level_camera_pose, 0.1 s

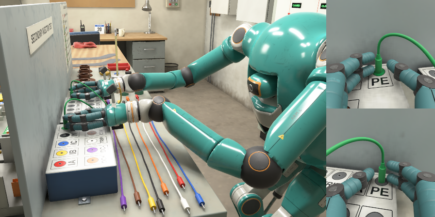R -318 319 1019, -93 9 -35, -36 -11 93, 19, tips 0 -19 146, 12 17 147, -12 17 146. L -240 296 719, -99 9 -12, -12 7 99, 19, tips 0 18 146, 12 -17 147, -12 -17 147. Base. Camera 1189, 0 34 94, 100 -1 0
R421580505407509465464489593019t500500500i500500500m500500500 L440574430401509488488507599019t500500500i500500500m500500500 B500500500

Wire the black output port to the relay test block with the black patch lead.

R427577507407509465464489593017i500499500 L450570431401509488488507599017t500499500i500501500m500501500
